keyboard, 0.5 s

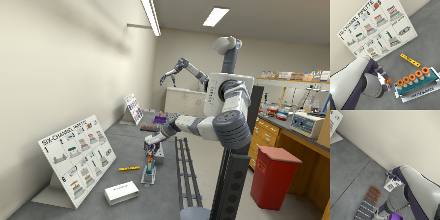R 37 102 1435, 0 100 0, -100 0 -2, 96, tips 15 -12 123, 21 106 124, 4 106 125, -13 107 122, -28 104 102. L -28 417 788, -5 100 0, 100 5 5, 3, tips 15 -34 125, 16 -61 125, 7 -44 65, -10 -42 57, -22 -41 52. Base. Camera 565, 3 22 98, 99 -12 0

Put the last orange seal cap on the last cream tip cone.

L> d4 f20 s8 x3
